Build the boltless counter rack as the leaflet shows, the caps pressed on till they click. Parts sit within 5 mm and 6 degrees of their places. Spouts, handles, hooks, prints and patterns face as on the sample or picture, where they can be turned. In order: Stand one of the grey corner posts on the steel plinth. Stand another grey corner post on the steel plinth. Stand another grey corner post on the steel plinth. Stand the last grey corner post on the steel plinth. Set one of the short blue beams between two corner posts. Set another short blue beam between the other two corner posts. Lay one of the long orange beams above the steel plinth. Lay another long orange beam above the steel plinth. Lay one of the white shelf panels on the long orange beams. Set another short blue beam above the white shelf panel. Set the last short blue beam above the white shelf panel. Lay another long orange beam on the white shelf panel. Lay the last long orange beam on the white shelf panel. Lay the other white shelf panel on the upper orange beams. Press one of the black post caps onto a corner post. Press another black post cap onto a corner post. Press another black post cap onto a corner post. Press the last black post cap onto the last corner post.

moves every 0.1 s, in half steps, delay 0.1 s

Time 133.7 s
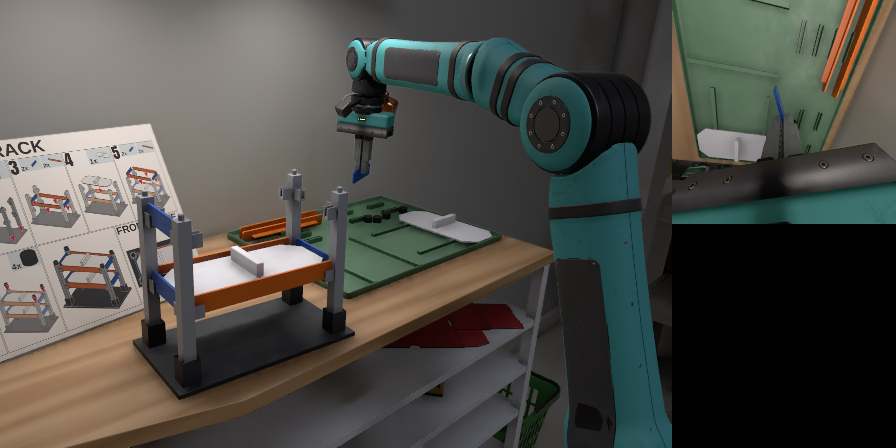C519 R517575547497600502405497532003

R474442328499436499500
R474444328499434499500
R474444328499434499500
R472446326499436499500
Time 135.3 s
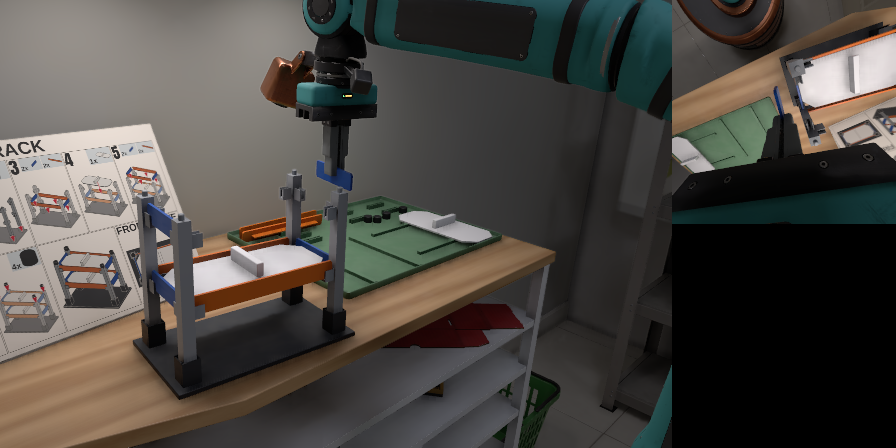C519 R502556459500600500417500445003

R501498499500500500500
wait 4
R503500500
hold
hold
hold
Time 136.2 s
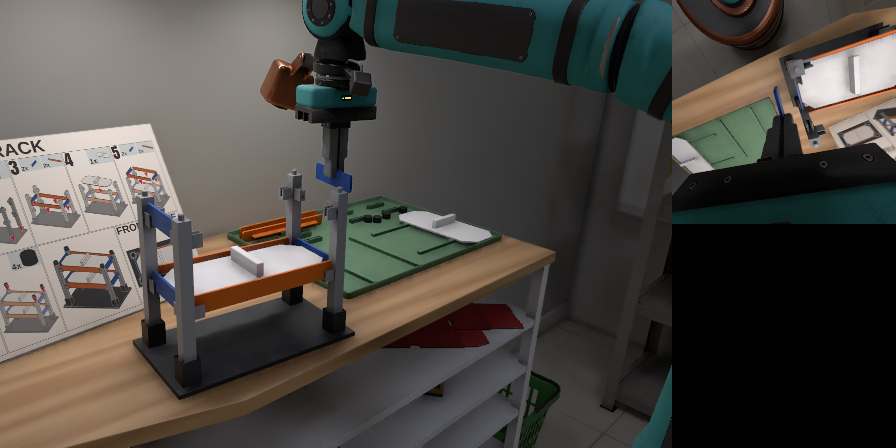C519 R502556460500600500417500445003

hold
R494498492
R486500483
R480500477500502500500
R479500476500504500500
R483500480500504500500
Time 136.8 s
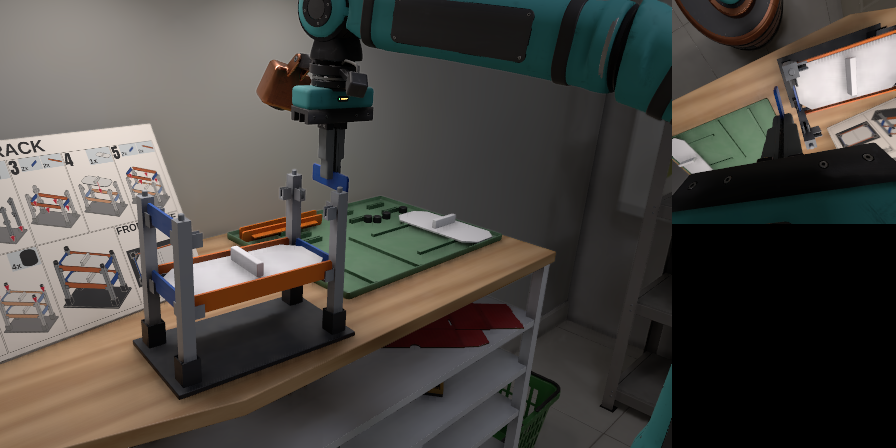C519 R500556457500600500416500445003

R489500483
R491500486500494500500
R490500487500486500500
R489500489500482500500
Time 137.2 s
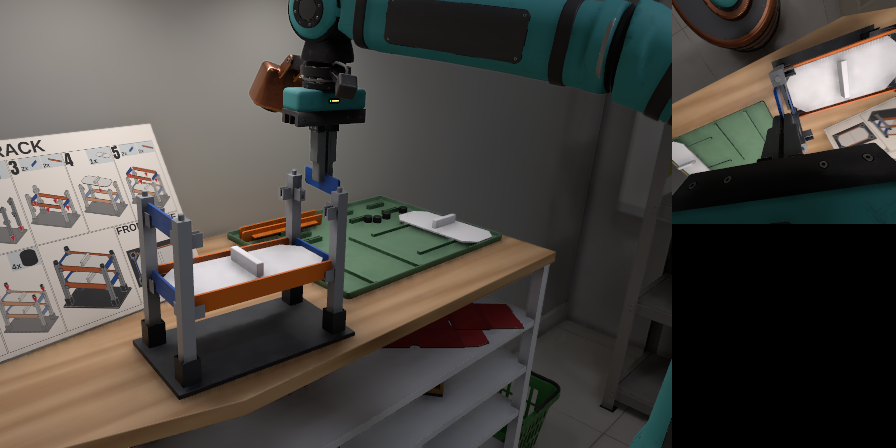C519 R498557455500600500416500445003

R490502493500484500500
R496506496
R500512497
R501516499
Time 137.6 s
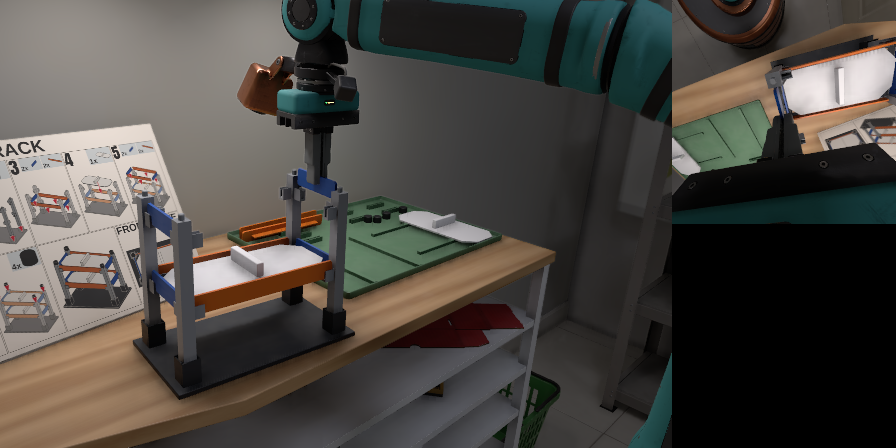C519 R496558454500600500421500439003

R501520499
R501518499
R501516499
hold
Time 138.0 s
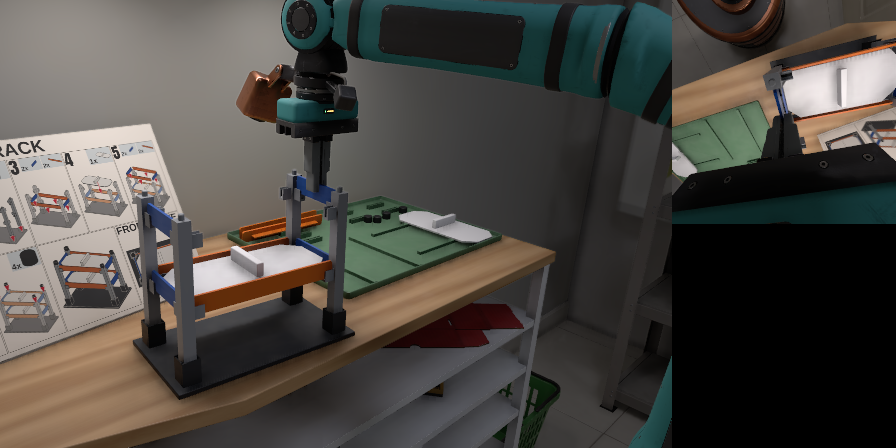C519 R496561454500600500421500438003

hold
hold
hold
R503498497500500500511
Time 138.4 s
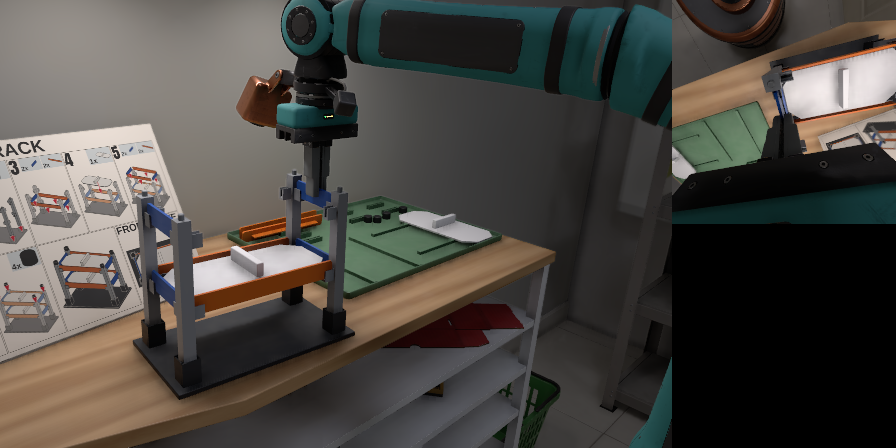C519 R496562454500600500421500438003

hold
hold
R503498500
R501488501
R500474500
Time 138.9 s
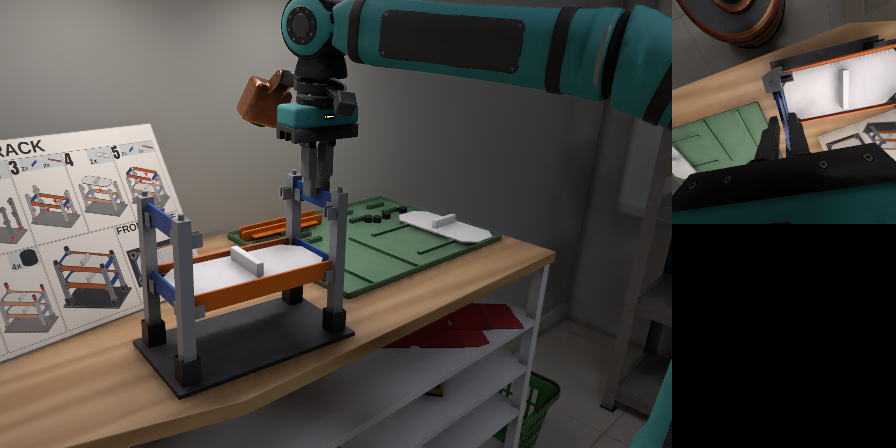C519 R496562454500600500421500438014

R503456511500498500500
R507446532500496500500
R510452569500488500500
R511470609500478500500
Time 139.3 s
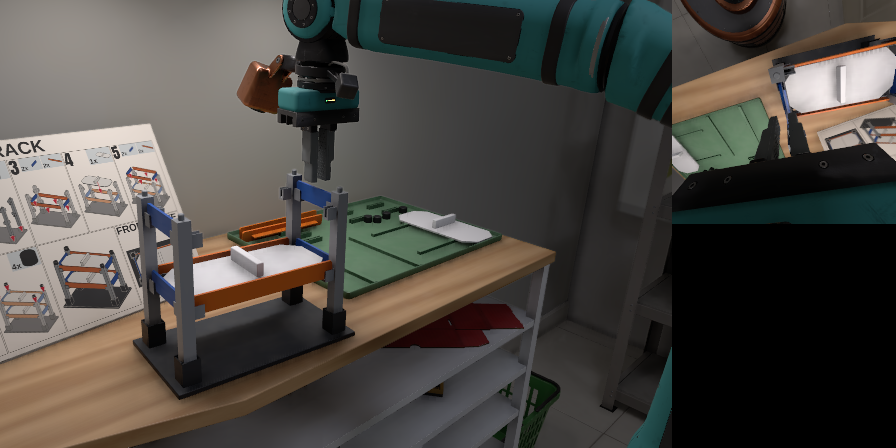C519 R497555458500600500423500437014

R506496639500462500506
R502520657500444500500
R498542661500430500500
R494556660500420500500
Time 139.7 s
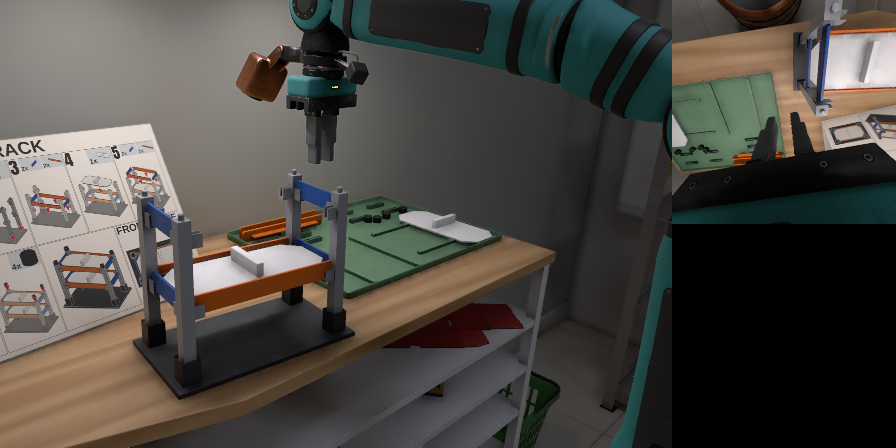C519 R497556482500600499442500419020

R490566656500416500500
R487572653501412501500
R487576650501412501500
R484580647501412501500
